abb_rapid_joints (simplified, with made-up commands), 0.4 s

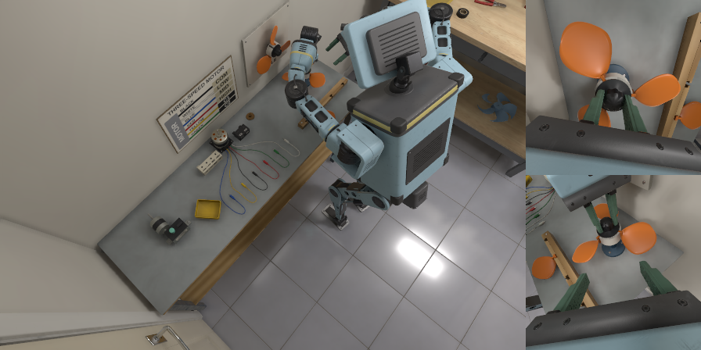R joints 122 54 -104 107 -67 39 -28, 535 -139 137, 24 68 -70, 94 -34 -1, 87. L joints 110 2 -79 59 -99 97 -36, 584 -5 109, 0 -1 -100, -100 4 0, 32. Torso joints 431. Base. Camera -204 843 1406, 32 -22 -92, -62 -78 -3
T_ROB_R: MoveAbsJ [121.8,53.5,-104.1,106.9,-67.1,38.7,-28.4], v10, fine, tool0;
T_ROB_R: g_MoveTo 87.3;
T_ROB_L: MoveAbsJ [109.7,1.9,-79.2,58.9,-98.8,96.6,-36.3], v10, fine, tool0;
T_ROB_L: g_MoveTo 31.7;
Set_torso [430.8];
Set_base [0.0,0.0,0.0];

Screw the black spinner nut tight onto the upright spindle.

T_ROB_R: MoveAbsJ [121.8,53.4,-104.1,106.8,-67.1,38.7,-28.4], v10, fine, tool0;
T_ROB_L: MoveAbsJ [110.8,2.0,-81.2,58.6,-96.9,95.5,-89.4], v20, fine, tool0;
T_ROB_L: g_MoveTo 23.6;
Set_base [0.1,0.1,0.0];
